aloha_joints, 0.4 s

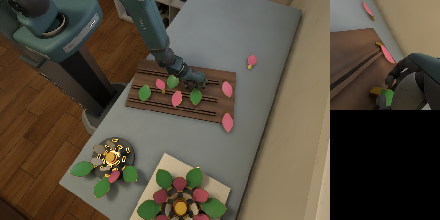R joints -12 56 108 -29 -14, 626 132 30, 19 -11 -98, 91 40 13, 12, tips 17 28 106, 18 67 108, 6 44 74. Torso joints 686. Base. Camera 701 -266 710, -21 32 -92, 89 46 -4
[-0.218, 0.971, 1.879, -0.505, -0.250, 0.13, 0.017, 0.028, 0.106, 0.018, 0.067, 0.108, 0.006, 0.044, 0.074, 0.686, 0.000, 0.000, 0.000]

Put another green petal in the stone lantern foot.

[-0.222, 1.016, 1.856, -0.526, -0.247, 0.13, 0.017, 0.028, 0.106, 0.017, 0.067, 0.108, 0.006, 0.044, 0.074, 0.686, 0.000, 0.000, 0.000]
